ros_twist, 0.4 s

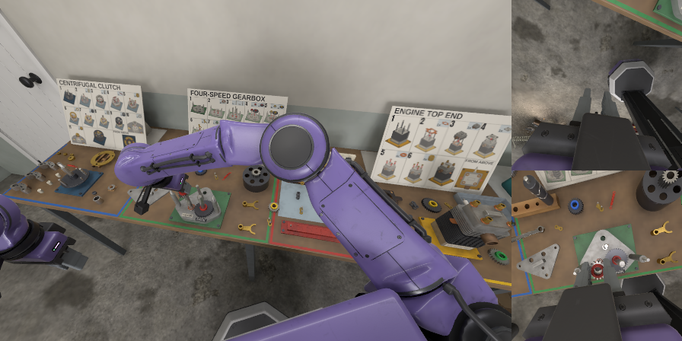R 527 121 143, 34 -17 -92, -43 -90 0, 25. L 356 364 160, 0 0 -100, -27 -96 0, 23. Base. Camera 126 -19 633, 64 -16 -75, -24 -97 0

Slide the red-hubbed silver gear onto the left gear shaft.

right_twist: {linear: {x: 0.000, y: 0.001, z: -0.020}, angular: {x: 0.00, y: 0.00, z: 0.00}}
right_gripper: {position: 0.000}
left_twist: {linear: {x: 0.000, y: 0.000, z: 0.000}, angular: {x: 0.00, y: 0.00, z: 0.00}}
left_gripper: {position: 0.023}
cmd_vel: {linear: {x: 0.000, y: 0.000}, angular: {z: 0.000}}
